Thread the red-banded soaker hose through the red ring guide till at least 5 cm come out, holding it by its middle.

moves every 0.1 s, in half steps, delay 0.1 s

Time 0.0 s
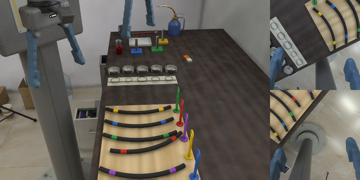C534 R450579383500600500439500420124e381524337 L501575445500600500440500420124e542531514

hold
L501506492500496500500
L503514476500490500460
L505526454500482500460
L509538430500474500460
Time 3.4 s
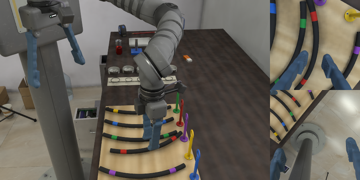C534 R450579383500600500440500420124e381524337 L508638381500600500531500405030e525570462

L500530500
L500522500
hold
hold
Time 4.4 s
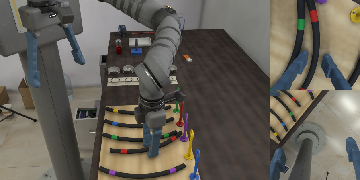C534 R450579383500600500440500420124e381524337 L508645381500600500531500405029e524574462

hold
hold
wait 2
L497492500
L492484499
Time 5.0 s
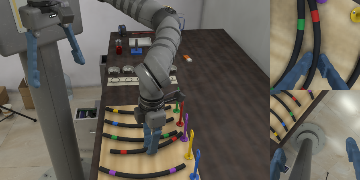C534 R450579383500600500440500420124e381524337 L508645381500600500531500405011e524574462

L485472497
L479464497e501488492
L475450495e500482487
L471442496502502499500
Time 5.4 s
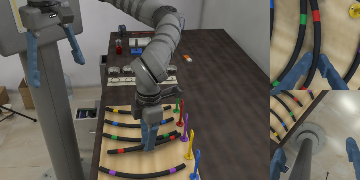C534 R450579383500600500440500420124e381524337 L506641380500600500531500405011e524572462

L469434495502508499500
L469436495500516500500
L475442495500520500500
L479452497500518500500
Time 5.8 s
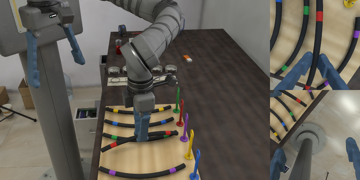C534 R450579383500600500440500420124e381524337 L500629379501600500526500403011e525566459

L486462499501514502500
L489472499501510502500
hold
L497494500500504500500
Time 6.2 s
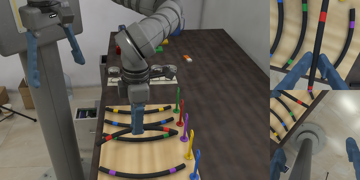C534 R450579383500600500440500420124e381524337 L498623379500600500518500402011e525561458

L500498500
hold
hold
hold
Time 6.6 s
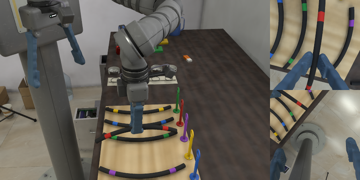C534 R450579383500600500440500420124e381524337 L498622379500600500517500401011e525561458

hold
hold
hold
hold
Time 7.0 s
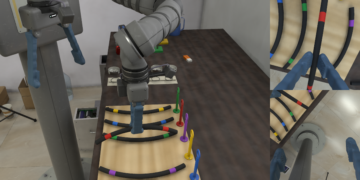C534 R450579383500600500440500420124e381524337 L498622379500600500517500401011e525561458

hold
hold
hold
hold
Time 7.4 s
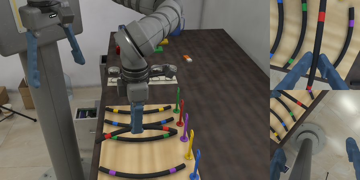C534 R450579383500600500440500420124e381524337 L498622379500600500517500401011e525561458

hold
hold
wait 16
L498500510500500497500
L495500519500502494500
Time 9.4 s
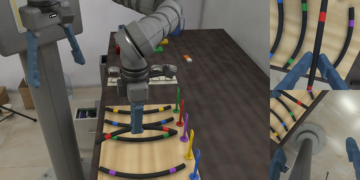C534 R450579383500600500440500420124e381524337 L498622379500600500517500401011e525561458

L493500535501504492500
L489500546502506487500
L488500563503508485500e518494527
L488498573503510482500
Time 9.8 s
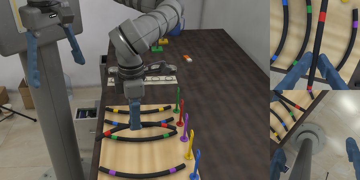C534 R450579383500600500440500420124e381524337 L497622384505600500515499401011e527560460

L492500580503512482500e524472532
L498500578505510481500e523460530
L504500573504510483500
L509500563504508483500
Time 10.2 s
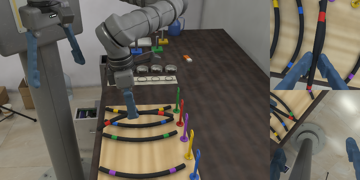C534 R450579383500600500440500420124e381524337 L495622396516599500509499400011e531556466

L513498552502506487500
L512500539502506490500e511474517
L512498529502504493500e507474512
L510500521503502495500e505474506
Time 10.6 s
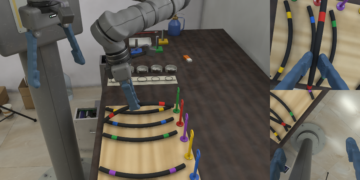C534 R450579383500600500440500420124e381524337 L497622406524597500504499400011e534552470

hold
L504500505502500499500
L501500502
hold
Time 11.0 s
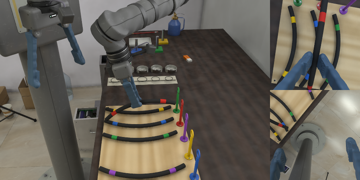C534 R450579383500600500440500420124e381524337 L498622409527596501503500400011e534549471

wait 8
L506498500
L513498502
L519500505
L524502503
L523502502
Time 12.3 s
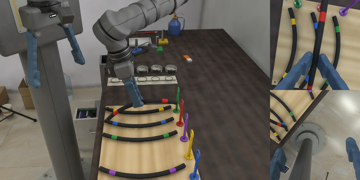C534 R450579383500600500440500420124e381524337 L500622409527596501503501400011e535548472

L521502500
L521502500
L521504500
L521506500499500498500
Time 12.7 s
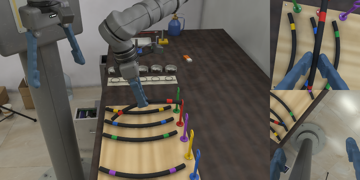C534 R450579383500600500440500420124e381524337 L504623409527596501503501400011e536548474

L524508501
L531508500
L538510502500500497500
L545510501499500496500
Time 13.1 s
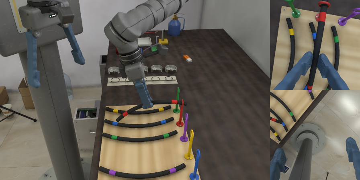C534 R450579383500600500440500420124e381524337 L508624409527596501503500400011e537549477

L551510502500500494500
L555508500501500492500
L555508500501500492500
L552504500499500490500
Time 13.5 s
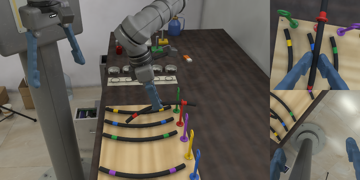C534 R450579383500600500440500420124e381524337 L516626409530595501503500400011e538548480

L547502503499500490500
L538498502499500490500
L530498501501500492500
hold
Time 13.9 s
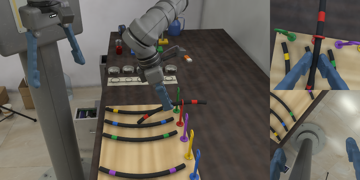C534 R450579383500600500440500420124e381524337 L524626410535594501503500400011e539547482

hold
hold
L500498500
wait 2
L500500500500500500529
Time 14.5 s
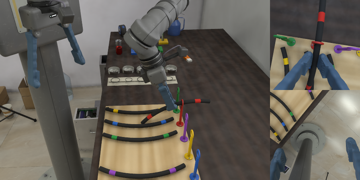C534 R450579383500600500440500420124e381524337 L527626410537593501503500400011e539547482

hold
hold
hold
hold
hold
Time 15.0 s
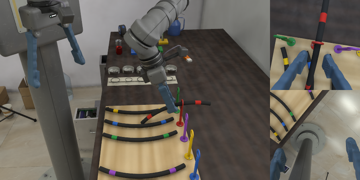C534 R450579383500600500440500420124e381524337 L527626410537593501503500400040e539547482

hold
hold
L497492500
L490476501
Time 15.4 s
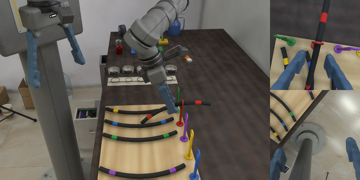C534 R450579383500600500440500420124e381524337 L527626410537593501503500400040e539547482

L479450500
L467426499e498460491
L459408498e494450487
L453400497
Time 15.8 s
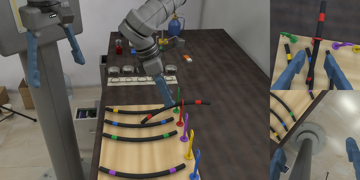C534 R450579383500600500440500420124e381524337 L523617410537593501503500400040e538542481

L457406499
L465424498
L476450499
L487474500
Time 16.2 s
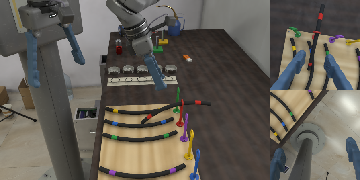C534 R450579383500600500440500420124e381524337 L516602409537593501503500400040e537533479

hold
hold
hold
hold
